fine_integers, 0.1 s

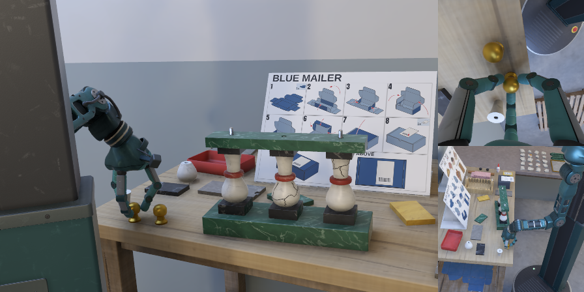R 331 -173 32, 0 1 -100, -8 100 1, 29, tips 0 -23 151, 20 11 152, -20 12 152. Base. Camera -714 -151 428, 95 -20 -25, -22 -97 -6
33061,-17306,3194,-1249,31352,82,2943,0,-2291,15148,1968,1136,15182,-2028,1171,15165,0,0,0

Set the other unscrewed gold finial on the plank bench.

33030,-17301,3198,-1248,31356,88,3955,0,-2727,15151,2428,1413,15185,-2528,1471,15165,28,1,1
